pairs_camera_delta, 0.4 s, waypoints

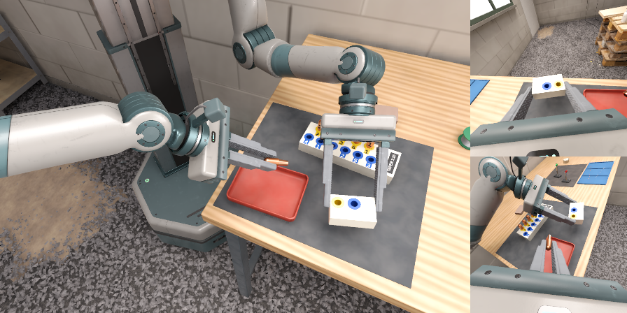R 64 8 609, 76 23 61, -4 95 -30, 14. L 222 88 593, -6 100 -1, -97 -6 22, 80. Camera 1451, -7 -59 -80

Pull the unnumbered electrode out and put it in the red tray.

R: position x=-8 y=+21 z=+29 rotation rx=-15.1 ry=-0.2 rz=-12.7 grip=-14 | L: position x=+9 y=+39 z=+45 rotation rx=+0.3 ry=-4.4 rz=+1.1 grip=-10
